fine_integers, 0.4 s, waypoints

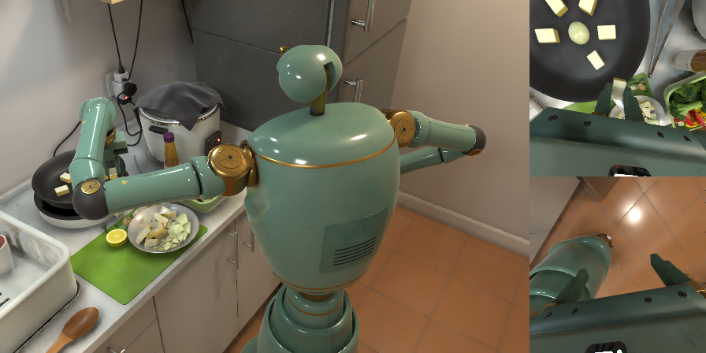R 182 -321 711, 0 0 -100, 0 -100 0, 110. L 397 487 1017, 13 -3 -99, -10 -99 1, 21. Base. Camera -798 551 1869, 71 -33 -61, -41 -91 1
18192,-32065,71089,-31413,8,6,11000,39711,48699,101706,31101,-1589,2013,2144,0,0,0

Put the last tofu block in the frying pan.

18195,-32075,71079,-31418,9,4,11000,41307,57259,99034,30808,-4308,2021,2084,-1,9,0
